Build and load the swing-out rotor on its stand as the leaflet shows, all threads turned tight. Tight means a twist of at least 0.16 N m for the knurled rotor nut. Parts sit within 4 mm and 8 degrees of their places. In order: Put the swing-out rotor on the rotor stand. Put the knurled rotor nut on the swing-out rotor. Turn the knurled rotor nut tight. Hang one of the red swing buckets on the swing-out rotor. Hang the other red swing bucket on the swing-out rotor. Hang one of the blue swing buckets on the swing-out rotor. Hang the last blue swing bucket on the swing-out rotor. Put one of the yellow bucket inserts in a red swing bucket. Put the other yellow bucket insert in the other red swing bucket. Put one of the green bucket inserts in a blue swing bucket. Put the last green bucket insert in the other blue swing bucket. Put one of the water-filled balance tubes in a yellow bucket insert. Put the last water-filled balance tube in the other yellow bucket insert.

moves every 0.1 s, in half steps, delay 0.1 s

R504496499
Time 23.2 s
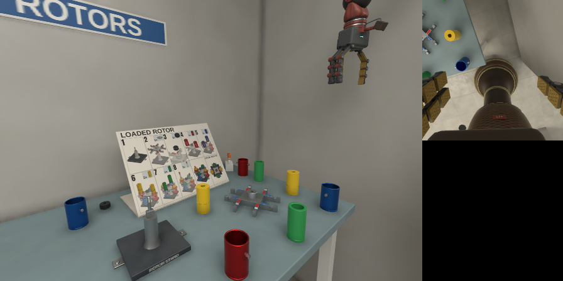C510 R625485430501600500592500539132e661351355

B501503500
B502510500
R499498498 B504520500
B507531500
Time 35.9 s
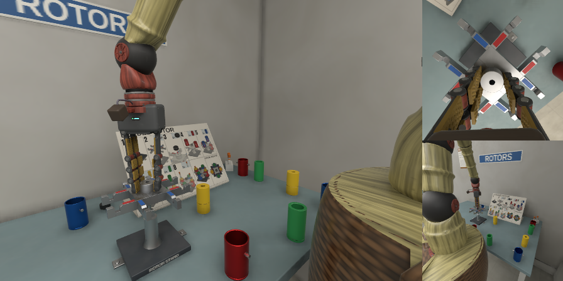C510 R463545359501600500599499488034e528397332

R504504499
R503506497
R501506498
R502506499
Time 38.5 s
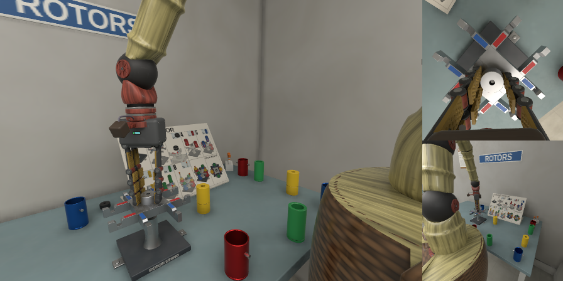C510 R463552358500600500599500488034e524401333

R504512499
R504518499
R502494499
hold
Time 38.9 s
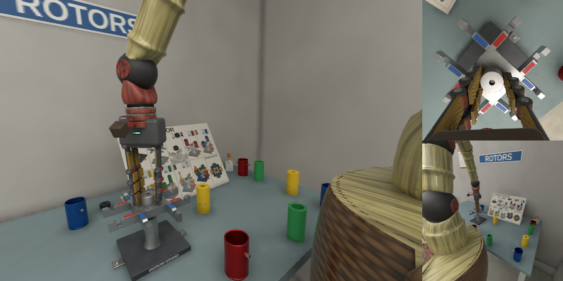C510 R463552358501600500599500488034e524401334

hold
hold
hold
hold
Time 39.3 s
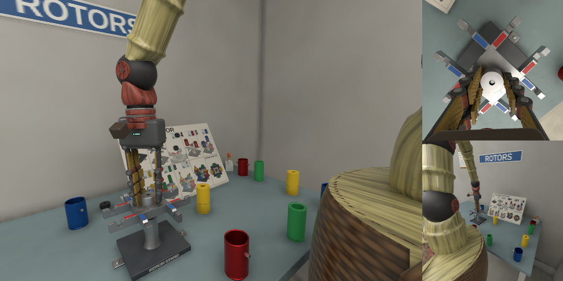C510 R463553358501600500599499488034e524401334

R504492499
R503498497
R503502497
R504504499
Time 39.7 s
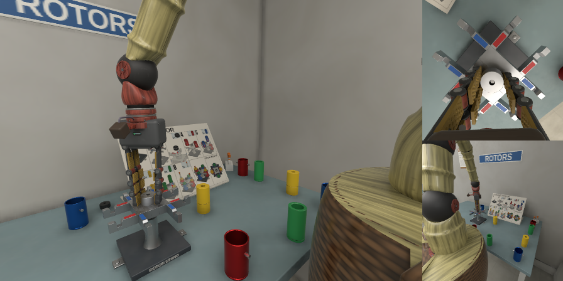C510 R463553358500600500599500488034e524401333

R504504499
R504504499
R504504499
R502504499
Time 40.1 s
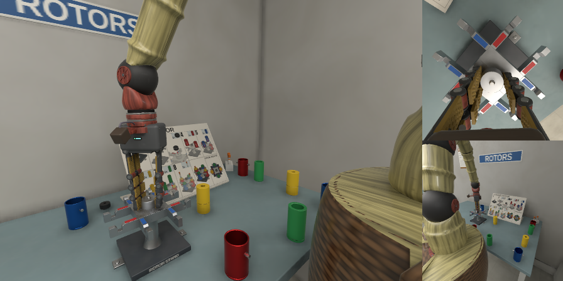C510 R463555358501600500599499488034e523402334

R502504499
R502500499
hold
hold
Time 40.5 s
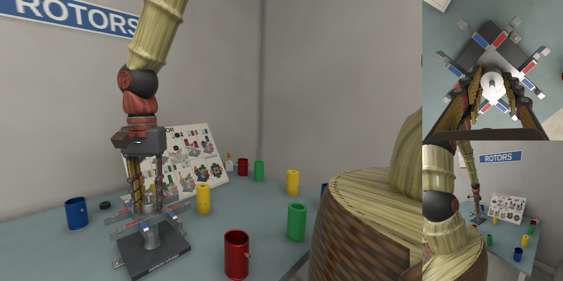C510 R463557358501600500599499488034e522403334

hold
hold
hold
R504492499
hold
hold
hold
R504496499
R504498499
R504498499
hold
hold
R502494499
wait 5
R504496499500500500514
hold
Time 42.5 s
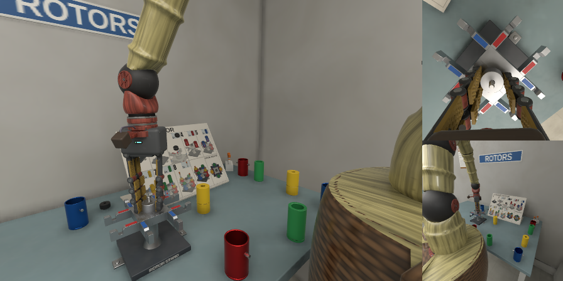C510 R463557358501600500599499488034e522403335

hold
hold
hold
hold
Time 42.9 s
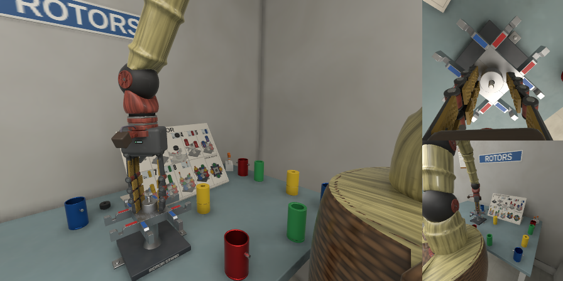C510 R463557358501600500599499488048e522403335

hold
hold
R502474499500498500504
R498452501500496500500
R481434506500486500500
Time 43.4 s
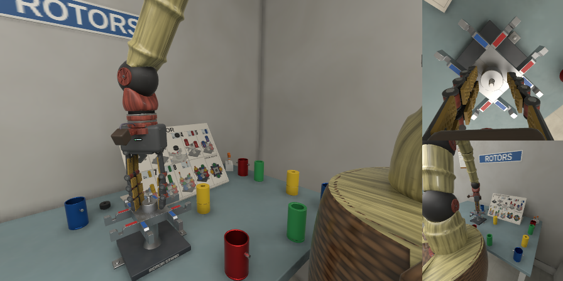C510 R463554358501600500599499489048e523403334

R460434512500474500500
R433444527500466500500
R417464538500462500500
R410482546500462500500
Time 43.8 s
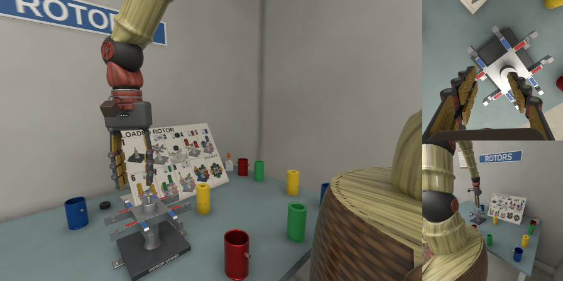C510 R452542362501600500600499509052e524400333

R411494552500462500500
R417504557501462502500
R421508562501462502500
R426516566501462504500
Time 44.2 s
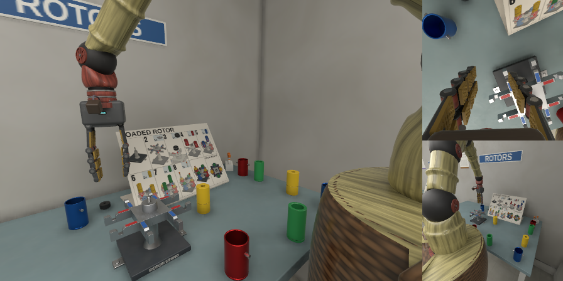C510 R432542374501600500593499537052e513410340

R431526569501462504500
R435534570501462502500
R440540571501462502500
R448550570501462504500
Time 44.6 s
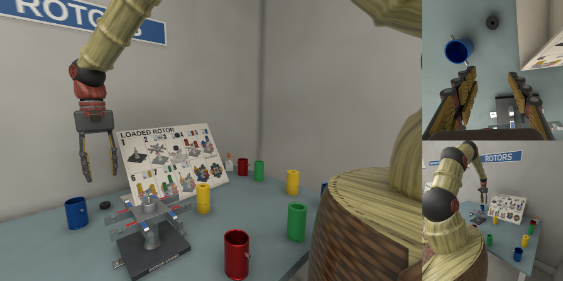C510 R417549389501600499579499561052e501426349

R456560568501462504500
R466570560503462503500
R475576549503464503500
R488564529503468503500
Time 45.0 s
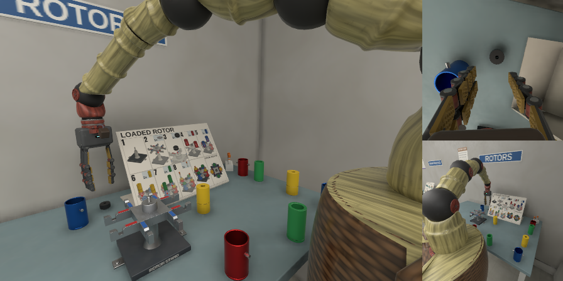C510 R407563403501600499558500581052e493447358

R497546511501474504500
R502520501501486504500
R504504501
hold
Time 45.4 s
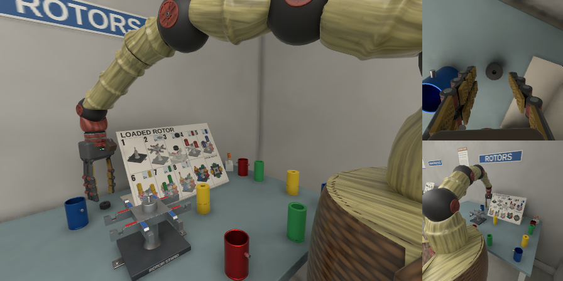C510 R406572406500600499545501589052e491457361

hold
R504508499
R506518500502500499500
R506528500
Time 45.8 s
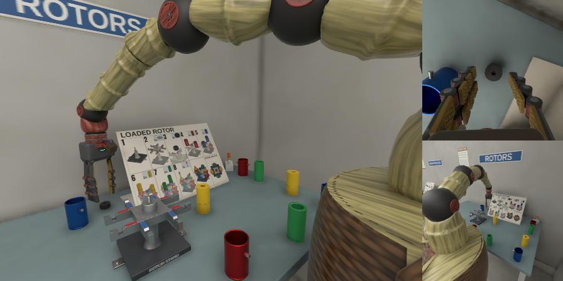C510 R406574406500600500545500589052e490458361

R504530499
R504528499
R504524499
R504514499
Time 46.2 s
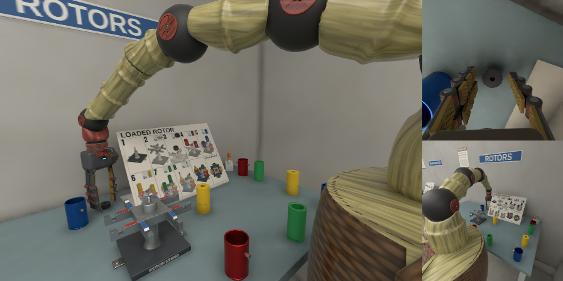C510 R406581407500600500545500589052e489463361

R504508499
hold
hold
R503494497500500500476
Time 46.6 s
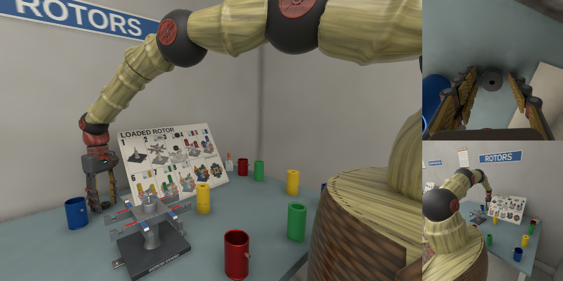C510 R406583407500600500545500589052e489465362

R503496497
hold
hold
hold
hold
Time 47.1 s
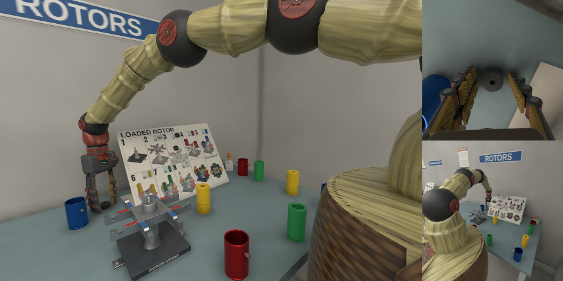C510 R406583407500600500545500589051e489465361

hold
hold
hold
hold
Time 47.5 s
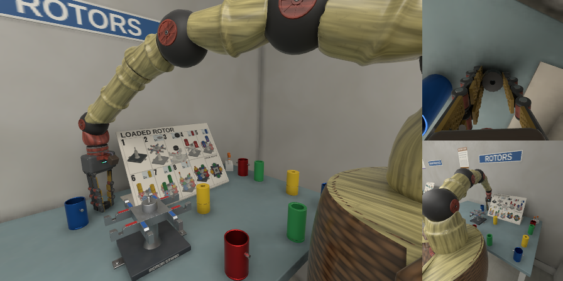C510 R406583407500600500545500589031e489465361

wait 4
R506494498
hold
hold
hold
R503474497500496500500
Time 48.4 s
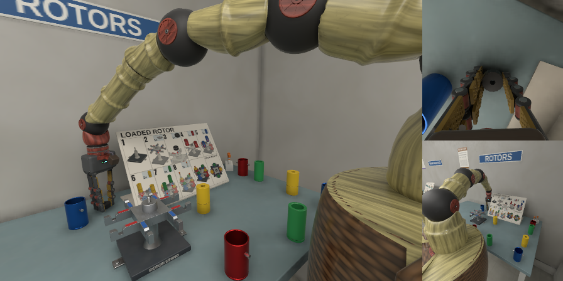C510 R406583407500600500545500589031e489464361

R505450494500490500500
R509422487501482502500
R515408474500474500500
R522402462500470500500
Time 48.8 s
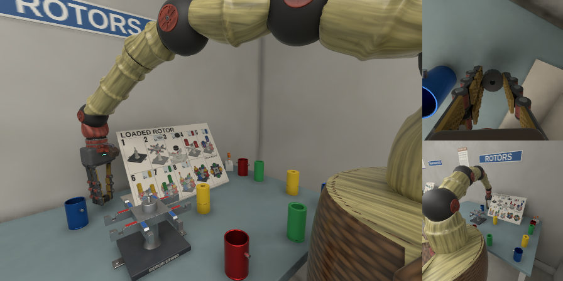C510 R407575405500600500539500592031e491456360

R529408451499470498500
R540420440499468498500
R547428434499468498500
R556440431499468498500
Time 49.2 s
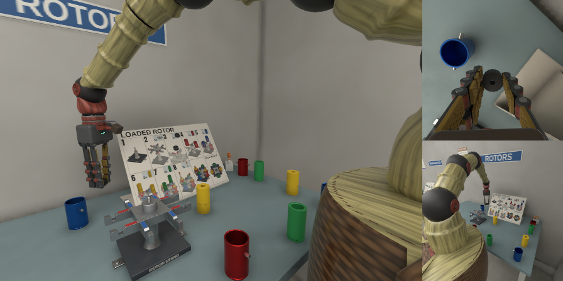C510 R412556396499600501517499599031e497436353

R562448429498468499500
R570456428498468499500
R575464431499470498500
R580472434499470498500
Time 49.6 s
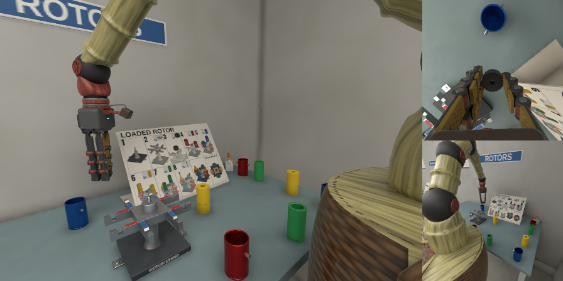C510 R425545381499600500493500600031e507417344

R583478435499468498500
R588484440499468498500
R592492445499468498500
R592500453499468498500
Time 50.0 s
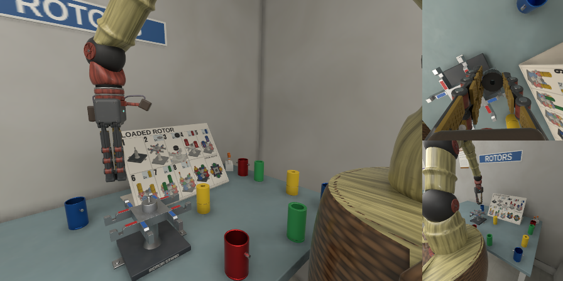C510 R443541367499600501470499595031e519404336

R588506461499470496500
R568514471499474498500
R545518482499480498500
R523510493499488498500
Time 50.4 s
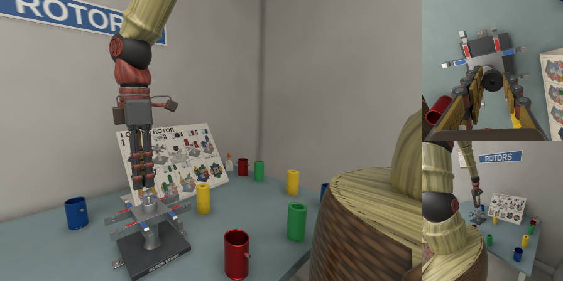C510 R460542359499600501450499587031e529397332

hold
R502496499
hold
hold
